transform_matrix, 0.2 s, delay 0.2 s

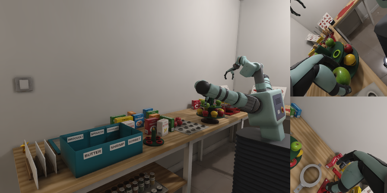R 455 -299 413, 0 0 -100, 100 0 0, 51, tips 12 7 104, 18 71 105, 4 71 105. L 447 110 191, 0 1 -100, -14 99 1, 45, tips 13 -9 104, 18 -66 105, 3 -67 106. Base. Camera -306 1463 479, 75 -64 -15, -65 -76 1
right matrix: -0.004 1.000 0.002 0.455 1.000 0.004 -0.003 -0.299 -0.003 0.002 -1.000 0.413; gripper: 0.051; thumb: 0.012 0.007 0.104; index: 0.018 0.071 0.105; middle: 0.004 0.071 0.105
left matrix: -0.990 -0.142 -0.001 0.447 -0.142 0.990 0.013 0.110 -0.001 0.013 -1.000 0.191; gripper: 0.045; thumb: 0.013 -0.009 0.104; index: 0.018 -0.066 0.105; middle: 0.003 -0.067 0.106
base: 0.000 0.000 0.000

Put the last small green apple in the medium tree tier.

right matrix: -0.004 1.000 0.002 0.455 1.000 0.004 -0.001 -0.300 -0.001 0.002 -1.000 0.413; gripper: 0.052; thumb: 0.012 0.006 0.104; middle: 0.003 0.071 0.105
left matrix: -1.000 -0.023 -0.001 0.445 -0.023 1.000 0.005 0.019 0.001 0.005 -1.000 0.208; gripper: 0.030; thumb: 0.014 -0.021 0.103; index: 0.017 -0.058 0.104; middle: 0.003 -0.063 0.105
base: 0.000 0.000 -0.001
